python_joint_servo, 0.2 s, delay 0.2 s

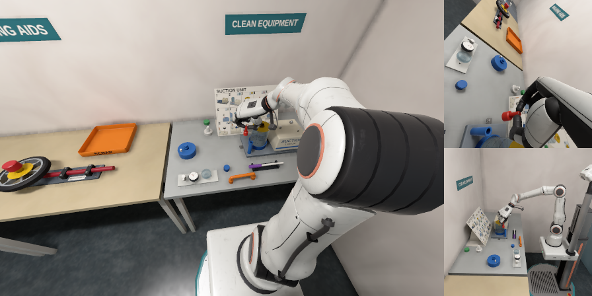R joints 20 0 113 30 59 -128, 596 -64 194, 30 -16 -94, 50 87 1, 0, tips 24 50 154, 26 80 156, 9 64 89, -14 61 79, -31 60 73. Torso joints 465. Base. Camera 19 145 691, 67 -9 -74, -14 -99 0
arm.servo_j([0.349, 0.006, 1.965, 0.525, 1.032, -2.225])
arm.gripper.move(0.000)
arm.move_thumb(0.024, 0.050, 0.154)
arm.move_index(0.026, 0.080, 0.156)
arm.move_middle(0.009, 0.064, 0.089)
arm.move_ring(-0.014, 0.061, 0.079)
arm.move_little(-0.031, 0.060, 0.073)
torso.move(0.465)
base.move(0.000, 0.000, 0.000)

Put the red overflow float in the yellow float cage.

arm.servo_j([0.469, 0.146, 1.686, 0.402, 1.251, -2.272])
arm.move_thumb(0.026, 0.056, 0.152)
arm.move_index(0.027, 0.076, 0.154)
arm.move_little(-0.030, 0.059, 0.073)
